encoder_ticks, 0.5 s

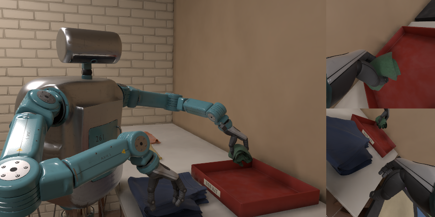R joints 57 55 -61 129 58 -65 21, 413 -146 133, 0 0 -100, 68 73 0, 60, tips 15 10 124, 21 84 126, 4 84 125. L joints 81 56 -80 92 47 -73 71, 585 376 140, -1 0 -100, -87 -50 1, 22, tips 15 -29 125, 21 -66 125, 4 -65 125. Torso joints 324. Base. Camera 651 -861 520, -32 94 -14, 95 32 1
2697,2678,1355,3514,2707,1314,2285,60,15,10,124,21,84,126,4,84,125,2964,2690,1135,3098,2579,1220,2861,22,15,-29,125,21,-66,125,4,-65,125,324,0,0,2048

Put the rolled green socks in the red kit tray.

2697,2678,1355,3514,2707,1314,2284,60,15,10,124,21,84,126,4,85,125,2957,2616,1120,2825,2601,1337,2774,19,15,-30,125,21,-65,125,4,-64,124,324,0,0,2048
